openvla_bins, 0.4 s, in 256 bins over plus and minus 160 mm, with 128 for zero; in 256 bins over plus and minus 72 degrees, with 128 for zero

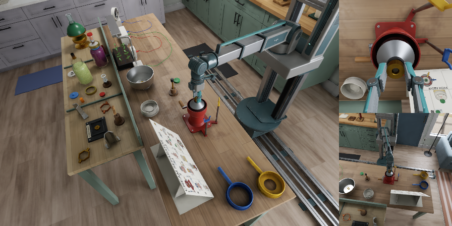R 159 -88 1150, 10 63 77, 38 69 -61, 31. Camera 1071, -9 -63 -77

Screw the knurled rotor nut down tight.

128 128 128 136 180 192 1
